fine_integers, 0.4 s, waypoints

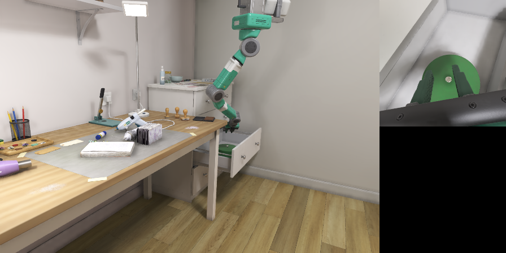R 142 378 576, 23 68 -70, 95 -32 0, 36. Base. Camera -1080 -1407 1143, 42 87 -24, 90 -43 2
14223,37769,57605,-20634,-14730,-8701,3588,0,0,0

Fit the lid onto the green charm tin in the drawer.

14222,37767,58202,-20605,-14719,-8724,3588,-2,4,0
